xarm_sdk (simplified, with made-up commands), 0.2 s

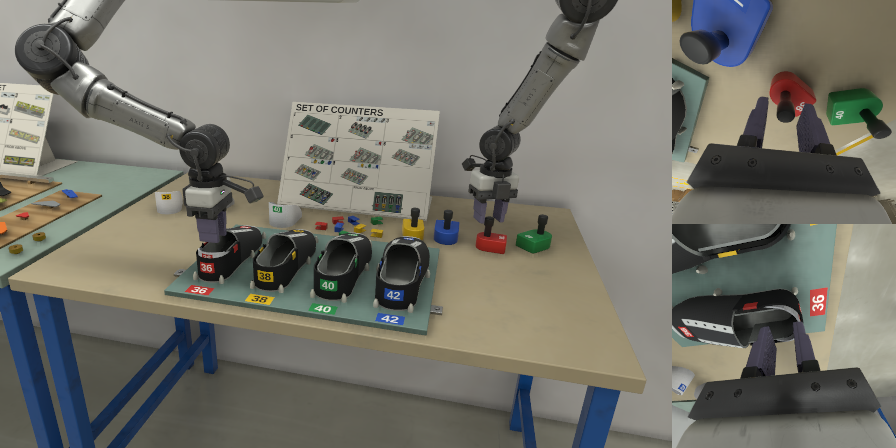R 278 -61 112, 0 1 -100, 100 4 0, 25. L -44 477 84, 0 -1 -100, -42 91 0, 38. Base. Camera 1135 397 538, -89 -22 -39, -24 97 2
right.set_servo_cartesian([278.4, -60.7, 111.8, -179.8, -0.4, 92.0])
right.set_gripper_position(223)
left.set_servo_cartesian([-43.8, 476.6, 83.8, -179.7, -0.2, -155.1])
left.set_gripper_position(342)
base.move(0.0, 0.0, 0.0)

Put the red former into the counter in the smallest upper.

right.set_servo_cartesian([229.7, -41.1, 123.5, -179.9, -0.3, 91.5])
right.set_gripper_position(264)
left.set_servo_cartesian([-45.0, 477.7, 76.7, -180.1, 0.1, -155.1])
left.set_gripper_position(0)
base.move(0.0, 0.1, 0.0)
